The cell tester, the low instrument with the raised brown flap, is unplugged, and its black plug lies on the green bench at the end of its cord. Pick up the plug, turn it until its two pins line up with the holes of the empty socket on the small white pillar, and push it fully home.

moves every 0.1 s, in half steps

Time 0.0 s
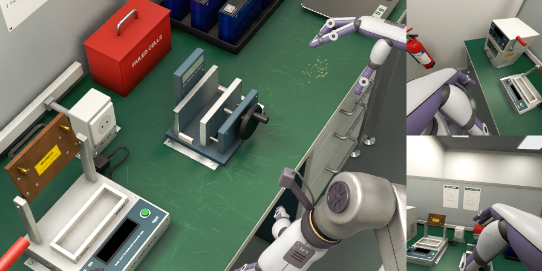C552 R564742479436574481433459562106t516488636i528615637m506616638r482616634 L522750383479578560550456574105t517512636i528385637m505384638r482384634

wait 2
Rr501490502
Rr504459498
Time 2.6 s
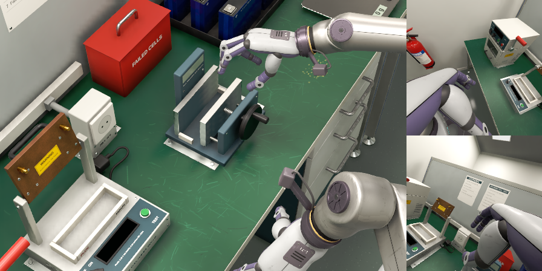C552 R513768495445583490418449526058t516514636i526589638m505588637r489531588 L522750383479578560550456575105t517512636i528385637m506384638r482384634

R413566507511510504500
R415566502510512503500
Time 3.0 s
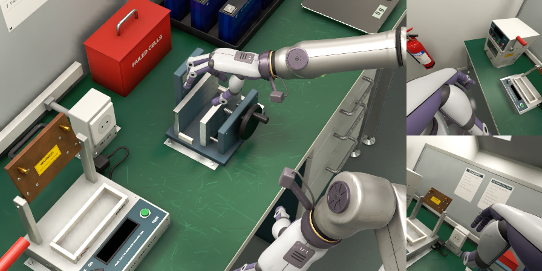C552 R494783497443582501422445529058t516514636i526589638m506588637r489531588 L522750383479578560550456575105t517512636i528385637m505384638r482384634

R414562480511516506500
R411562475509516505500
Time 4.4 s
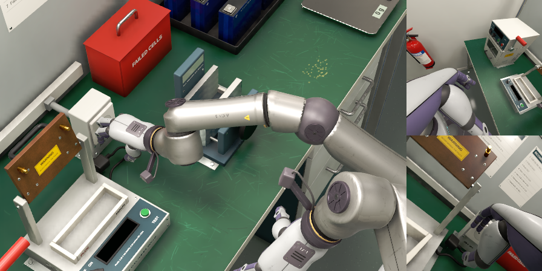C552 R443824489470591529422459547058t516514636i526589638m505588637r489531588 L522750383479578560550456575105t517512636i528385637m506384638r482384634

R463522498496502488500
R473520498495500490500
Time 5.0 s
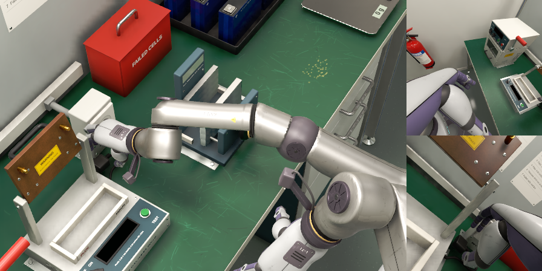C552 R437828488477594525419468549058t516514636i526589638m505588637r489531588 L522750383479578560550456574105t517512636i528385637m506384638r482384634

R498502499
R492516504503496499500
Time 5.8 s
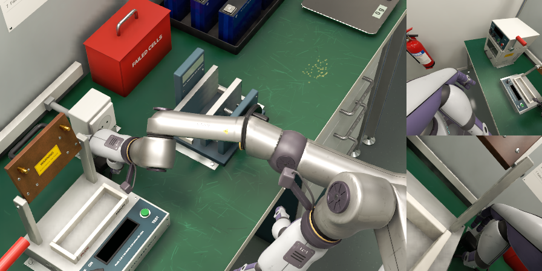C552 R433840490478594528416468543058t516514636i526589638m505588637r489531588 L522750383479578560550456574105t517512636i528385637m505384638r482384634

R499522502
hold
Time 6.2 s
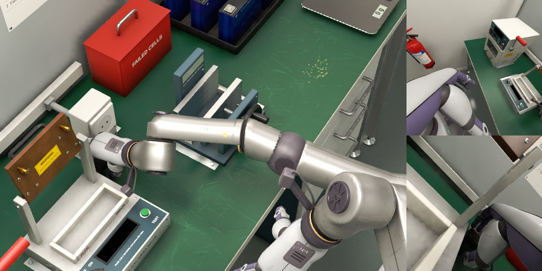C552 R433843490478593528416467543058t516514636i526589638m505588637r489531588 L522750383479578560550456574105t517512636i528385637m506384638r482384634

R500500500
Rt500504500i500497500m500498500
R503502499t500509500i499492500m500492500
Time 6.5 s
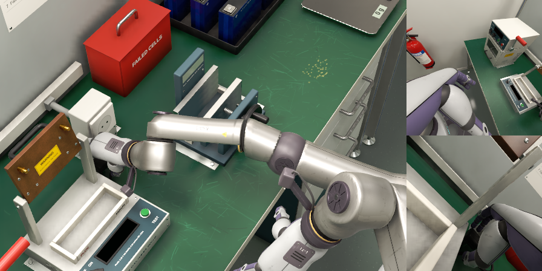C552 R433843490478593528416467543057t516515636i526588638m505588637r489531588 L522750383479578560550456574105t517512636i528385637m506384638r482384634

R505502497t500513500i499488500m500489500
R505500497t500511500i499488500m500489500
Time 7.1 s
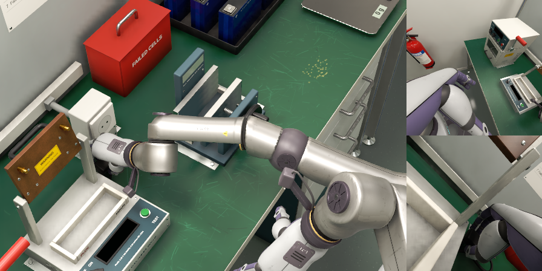C552 R434843490478593528416467543033t517528637i525578638m506576638r489530588 L522750383479578560550456574105t517512636i528385637m505384638r482384634

Rt501515496i499488498m500493496
Ri499491498r500499495
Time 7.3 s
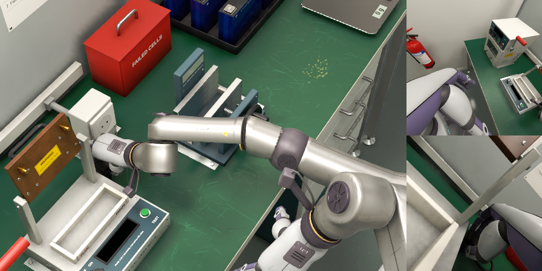C552 R435843489478593528416467543032t517528636i525577638m506575637r489529584 L522750383479578560550456574105t517512636i528385637m506384638r482384634

Rt501516496i499490498m500491497r500499495
Rr500499495
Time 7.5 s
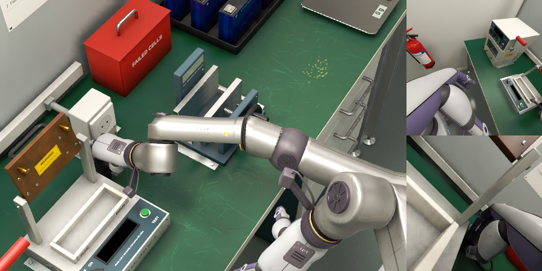C552 R435843489478593528416467543031t517528636i525577638m505575637r489529581 L522750383479578560550456574105t517512636i528385637m506384638r482384634

R500500500r500499495
R502498501t502521494i499488497m500490496r500499495
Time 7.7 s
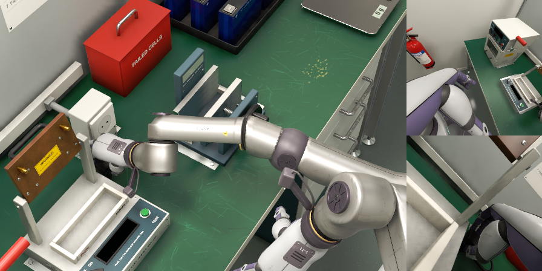C552 R435843489478593528416467543031t517528636i525577638m505575637r489528578 L522750383479578560550456574105t517512636i528385637m505384638r482384634

R506490500502504501500t503535487i498481495m500483493r500499495
R511480499501506503500t505543481i498476492m500479490r500500496
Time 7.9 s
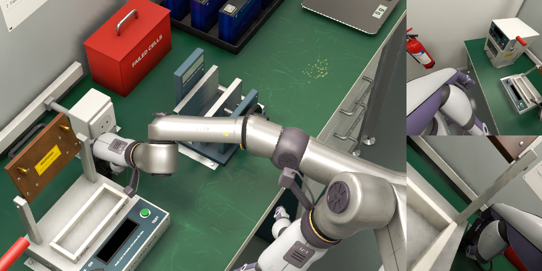C552 R435842490478593529416467544030t517528636i525576638m505574637r489527575 L522750383479578560550456574105t517512636i528385637m506384638r482384634

R520472498498512506500r500500496
R530472497497516510500t505544480i498475492m500478490
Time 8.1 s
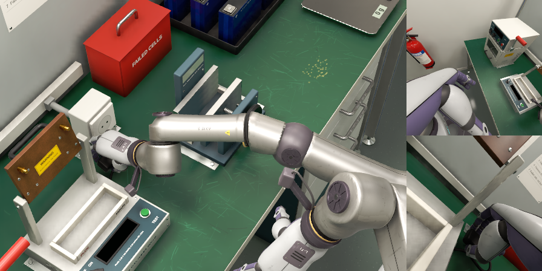C552 R438839489477593529420465549030t517529636i525576638m506574637r489528572 L522750383479578560550456574105t517512636i528385637m505384638r482384634

R531476495496520513500r500500498
R530482499495522515500
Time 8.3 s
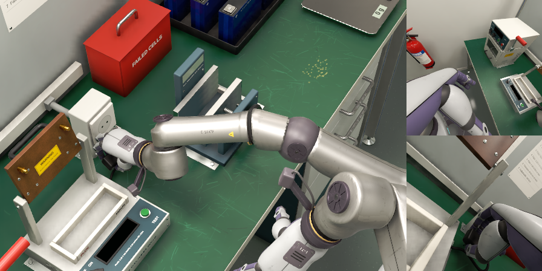C552 R441837489474592529426461555029t517529636i525576638m506574637r489528571 L522750383479578560550456574105t517512636i528385637m505384638r482384634

R525486502493524516500
R522488505491528520500
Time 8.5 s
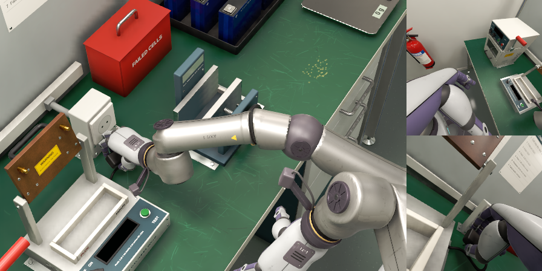C552 R443835490470591529434458563029t517529636i525576638m506574637r489528571 L522750383479578560550456574105t517512636i528385637m505384638r482384634

R515492505491528522500
R510494508492526525500
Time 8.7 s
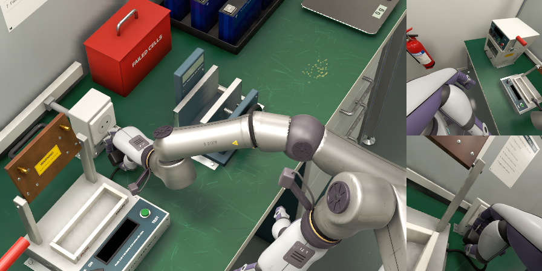C552 R445834490465589530445455571029t517529636i525576638m505574637r489528571 L522750383479578560550456574105t517512636i528385637m505384638r482384634

R507498511492526525500
R506498508492526525500
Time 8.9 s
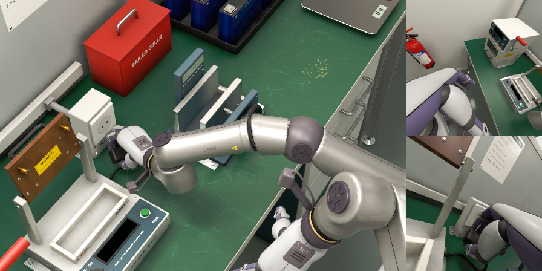C552 R445834491460586531457453577029t517529636i525576638m505574637r489528571 L522750383479578560550456574105t517512636i528385637m505384638r482384634

R506498508491524527500
R505496510491522527500
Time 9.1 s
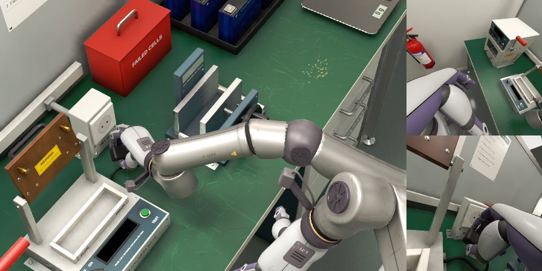C552 R445833492453583532469451582029t517529636i525576638m506574637r489528571 L522750383479578560550456575105t517512636i528385637m505384638r482384634

R503496509491522527500
R503496509491522529500
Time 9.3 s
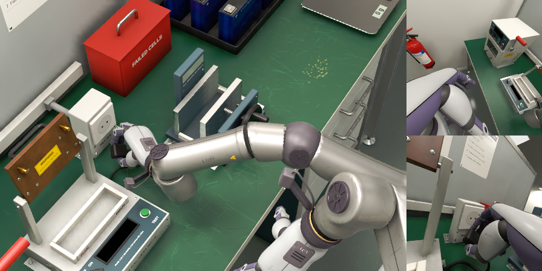C552 R445833494448579533481452585029t517529636i525576638m505574637r489528571 L522750383479578560550456575105t517512636i528385637m505384638r482384634

R505496510493520529500
R505496510492520531500
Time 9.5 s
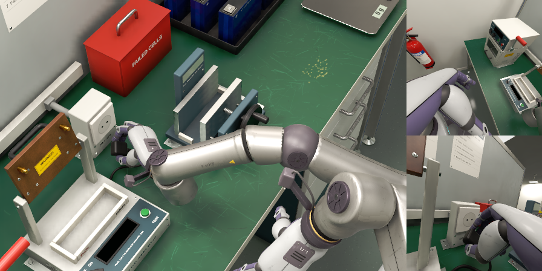C552 R446832495441573535493453588029t517529636i525576638m505574637r489528571 L522750383479578560550456575105t517512636i528385637m505384638r482384634

R506496508490518530500
R506494508492518531500t503543480
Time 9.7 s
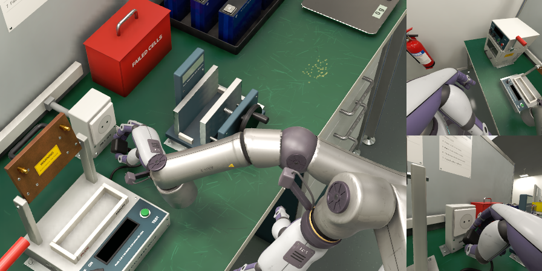C552 R446832496437569536502455589029t517529636i525576638m505574637r489528571 L522750383479578560550456575105t517512636i528385637m506384638r482384634

R508492509492518531500
R508494509492518531500
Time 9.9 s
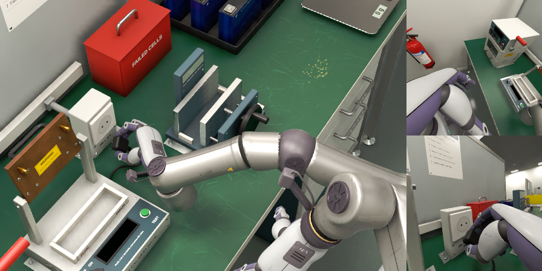C552 R446831497432562539513458590029t516529636i525575638m505574637r489528571 L522750383479578560550456575105t517512636i528385637m506384638r482384634

R510494509491516533500
R508494509491516533500
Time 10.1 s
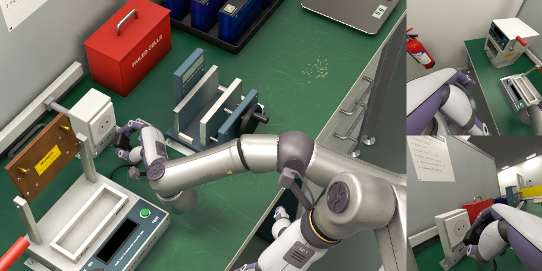C552 R447830498427555541523463590029t515529636i525575638m505574637r489528571 L522750383479578560550456575105t517512636i528385637m505384638r482384634

R508492509489516532500
R507492511489518532500
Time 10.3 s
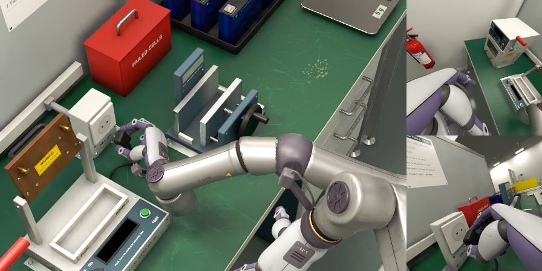C552 R448828499423545544535472589029t514529636i525575638m506574637r489528571 L522750383479578560550456574105t517512636i528385637m505384638r482384634

R509492511491518533500
R507494511492516531500
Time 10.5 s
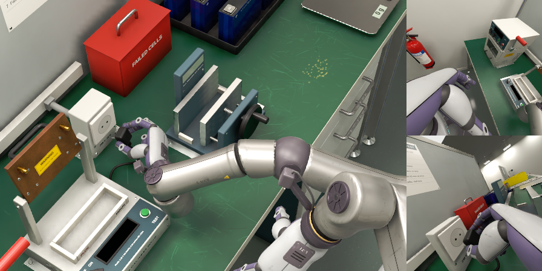C552 R449827501421539548542478588029t514529636i525575638m505574637r489528571 L522750383479578560550456574105t517512636i528385637m505384638r482384634

R506494508492512525500
R504494508493510521500t507544480i498477492
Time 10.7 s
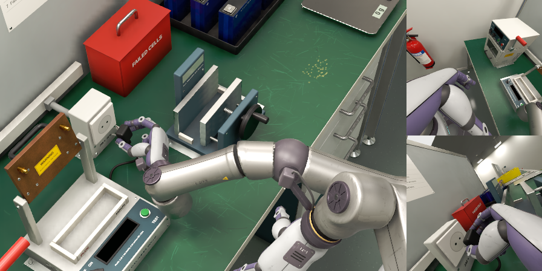C552 R449826502420532551549486586029t514529636i525575638m505574637r489528571 L522750383479578560550456574105t517512636i528385637m506384638r482384634

R503496503496506511500
R500498500499502504500
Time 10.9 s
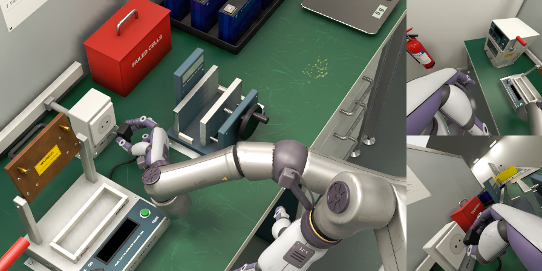C552 R450826502420529552551489585029t514529636i525575638m506574637r489528571 L522750383479578560550456574105t517512636i528385637m506384638r482384634

hold
hold
R500500500
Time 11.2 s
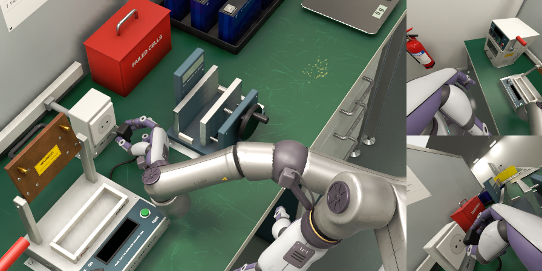C552 R449826502420529552551489585029t514529636i525575638m505574637r489528571 L522750383479578560550456574105t517512636i528385637m505384638r482384634

R497500503499500502500t508544480
R492500506499500504500
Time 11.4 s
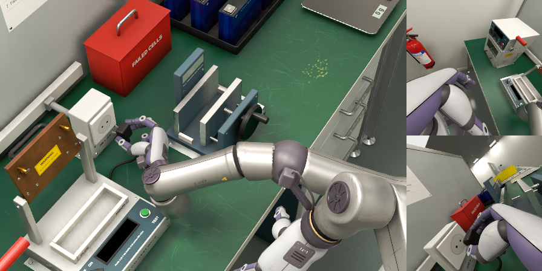C552 R449826502420529552551489585029t514529636i525575638m506574637r489528571 L522750383479578560550456574105t517512636i528385637m506384638r482384634

R490500505496500505500
R490498505496500505500
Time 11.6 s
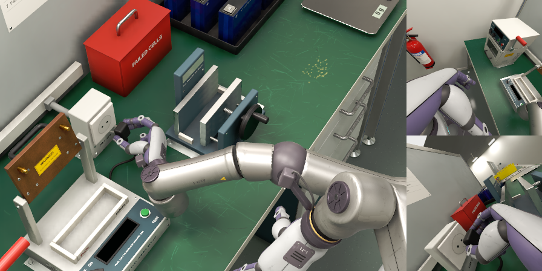C552 R448826503419528551551492585029t514529636i525575638m506574637r489528571 L522750383479578560550456574105t517512636i528385637m505384638r482384634

R492498506496500505500
R492500506
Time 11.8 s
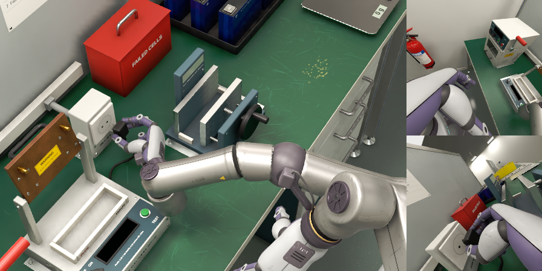C552 R447826504419527551552493585029t514529636i525575638m505574637r489528571 L522750383479578560550456574105t517512636i528385637m505384638r482384634

R490500505497498503500
R489500507496498505500t509544480
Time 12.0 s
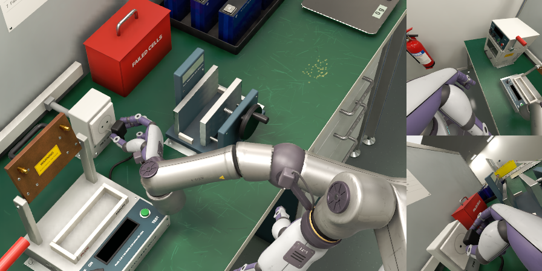C552 R446826504418527550551495586029t514529636i525575638m505574637r489528571 L522750383479578560550456574105t517512636i528385637m505384638r482384634

R491500508
R490500505
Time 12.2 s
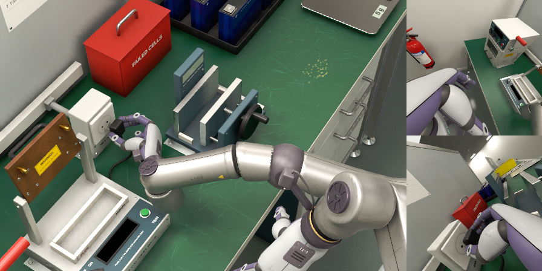C552 R445826505418526550551496586029t515529636i525575638m506574637r489528571 L522750383479578560550456574105t517512636i528385637m505384638r482384634

R490500505
R492500506
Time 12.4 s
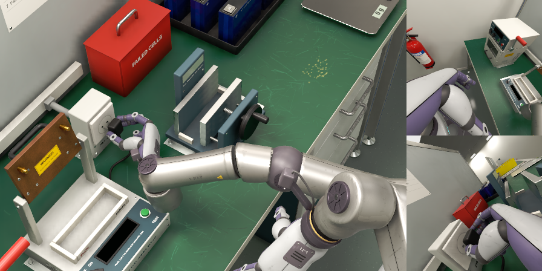C552 R444826505417526550551496586029t515529636i525575638m505574637r489528571 L522750383479578560550456574105t517512636i528385637m505384638r482384634

R492500506
R492500504
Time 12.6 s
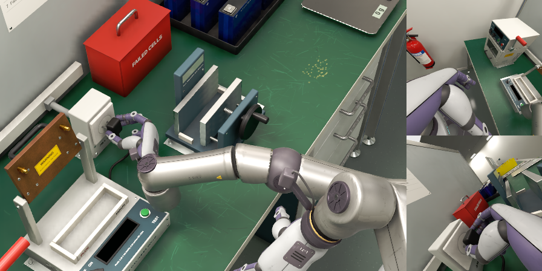C552 R443826506418526550551496586029t515529636i525575638m506574637r489528571 L522750383479578560550456574105t517512636i528385637m505384638r482384634

R492500504
R492500504
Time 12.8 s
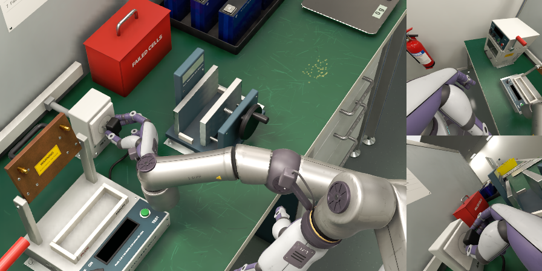C552 R442826506418527550551496586029t514529636i525575638m505574637r489528571 L522750383479578560550456574105t517512636i528385637m505384638r482384634

R492500506
R494500504499500502500
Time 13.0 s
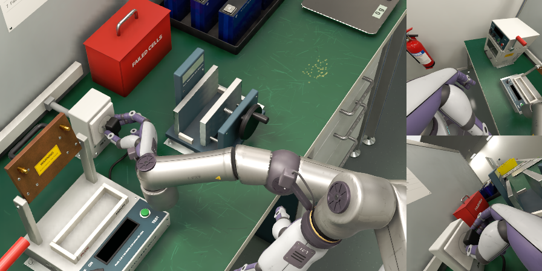C552 R442826507418527550551496586029t514529636i525575638m506574637r489528571 L522750383479578560550456574105t517512636i528385637m505384638r482384634

hold
hold
R497500503t509539484i498479494m500480492r500500499
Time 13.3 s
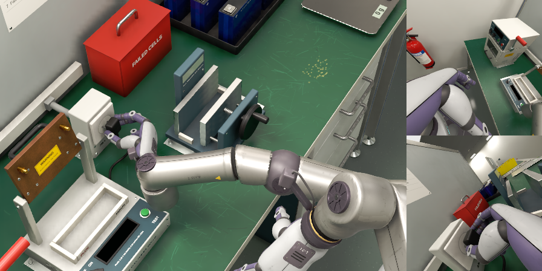C552 R442826507418526550551496586029t514529636i525575638m505574637r489528571 L522750383479578560550456574105t517512636i528385637m505384638r482384634

R499500502t509533488i499483495m500484494
R500500500t508526492i499487497m500488496
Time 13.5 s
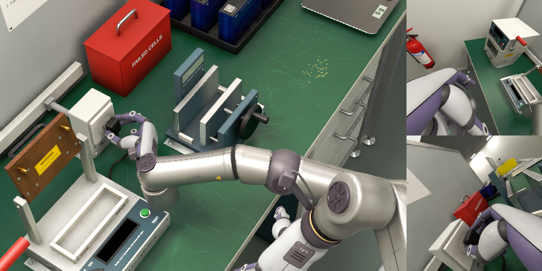C552 R442826507417526550551496586030t515528636i525575638m505574637r489528570 L522750383479578560550456574105t517512636i528385637m506384638r482384634

Rt508521494i499489497m500490496
R497500501t507519495i499490498m500491497
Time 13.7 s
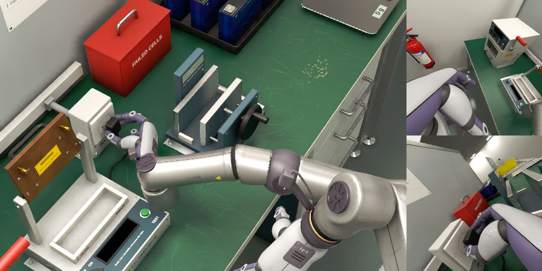C552 R442826507418526550551496586030t515528636i525575638m506574637r489528570 L522750383479578560550456574105t517512636i528385637m506384638r482384634

R496502499t507517496i499491498
R494506498t507516496i499492498m500492497
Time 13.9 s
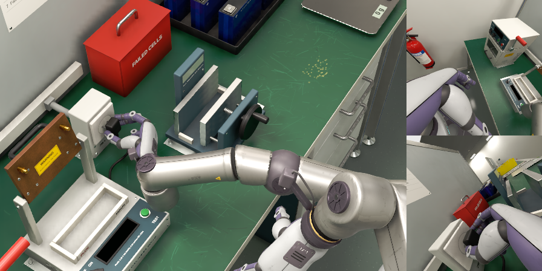C552 R442826507418526550551496586031t515527636i525575638m505574637r489528570 L522750383479578560550456574105t517512636i528385637m506384638r482384634

R493508496t507515496i499493498
R494508494t507514497m500493498
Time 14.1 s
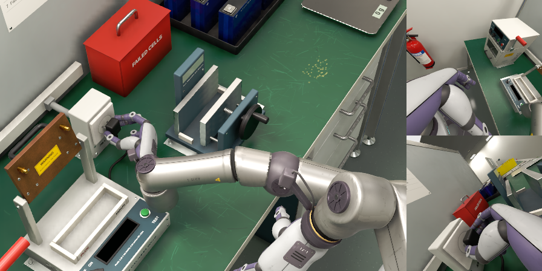C552 R442826506418526551551496586031t516528636i525575638m505575637r489528570 L522750383479578560550456574105t517512636i528385637m506384638r482384634

R494508494
R494508494t505514497
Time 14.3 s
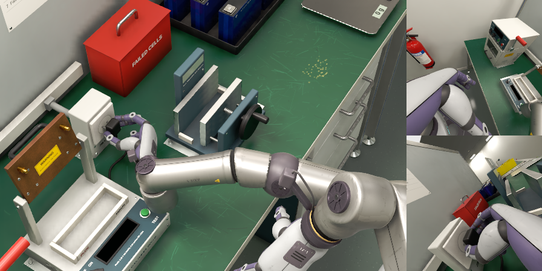C552 R442827506418526551552496586031t517528636i525576638m506575638r489528570 L522750383479578560550456574105t517512636i528385637m505384638r482384634

R493506496t505513497
Rt504512497
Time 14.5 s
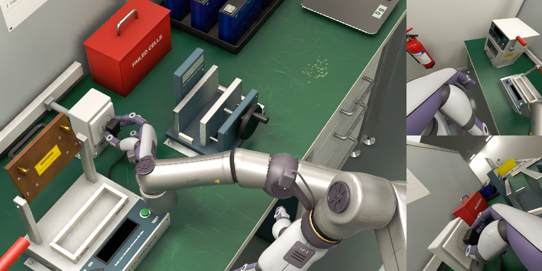C552 R442827506418526551552496585031t517528636i525576638m506575638r489528570 L522750383479578560550456575105t517512636i528385637m506384638r482384634

R495502496
hold
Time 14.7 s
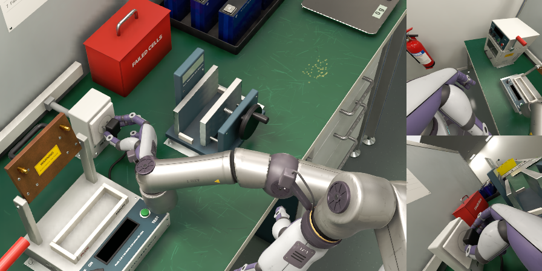C552 R442827506418526551552496585031t517528636i525576638m506575638r489528570 L522750383479578560550456575105t517512636i528385637m506384638r482384634

hold
Rt504514497i499491498m500491497r500500501
R491504501t505527491i499484496m500485494r500501502
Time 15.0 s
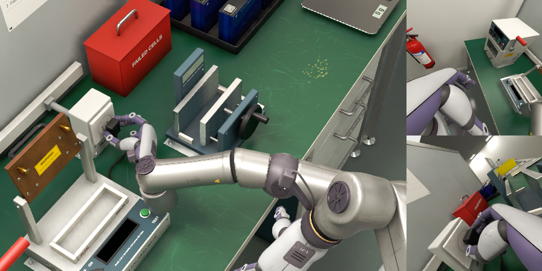C552 R442827506418526551552496585031t517528636i525576638m505575638r489528570 L522750383479578560550456575105t517512636i528385637m506384638r482384634

R488502504t507542482i498476492m500477489
R485502508t507544480i498475492m500476489
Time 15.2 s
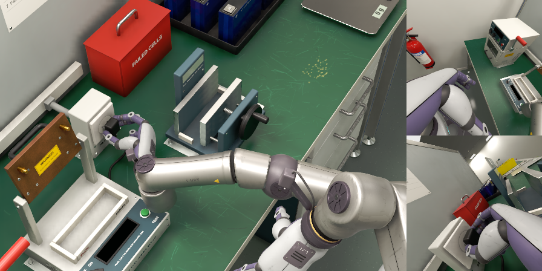C552 R441827507418526551552496586029t516529636i525575638m505575637r489528572 L522750383479578560550456574105t517512636i528385637m506384638r482384634

R483502507r500500499
R483502507t508544480
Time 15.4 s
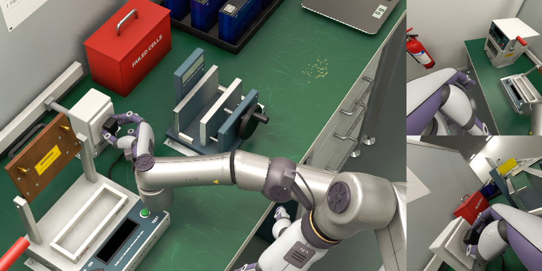C552 R440827507418526551552496585029t516529636i525575638m505574637r489528571 L522750383479578560550456574105t517512636i528385637m506384638r482384634

R483502507
R482502509t506543480i498474491
